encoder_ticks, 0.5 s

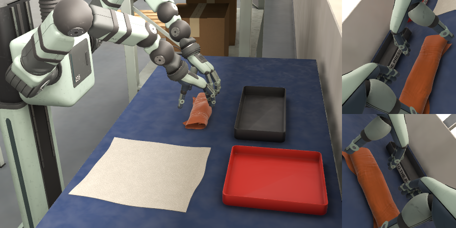R joints 137 23 48 110 35 -1 -25, 516 -57 56, -2 5 -100, 91 42 0, 80, tips 12 -7 104, 17 86 105, 4 85 106, -10 86 102. L joints 149 6 26 110 10 -5 -13, 516 47 56, -3 -5 -100, -91 41 0, 79, tips 12 7 104, 17 -85 105, 3 -85 106, -11 -86 102. Torso joints 571. Base. Camera 752 -1247 606, -23 87 -43, 97 24 -4
3605,2306,2598,3302,2447,2031,1759,80,12,-7,104,17,86,105,4,85,106,-10,86,102,3740,2114,2348,3305,2157,1986,1901,79,12,7,104,17,-85,105,3,-85,106,-11,-86,102,571,0,0,2048

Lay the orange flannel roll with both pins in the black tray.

3538,2302,2593,3300,2430,2091,1732,80,12,-7,105,17,86,106,4,85,106,-10,86,103,3678,2101,2333,3305,2149,2052,1897,79,12,7,104,17,-85,105,3,-86,106,-11,-87,102,571,0,0,2048
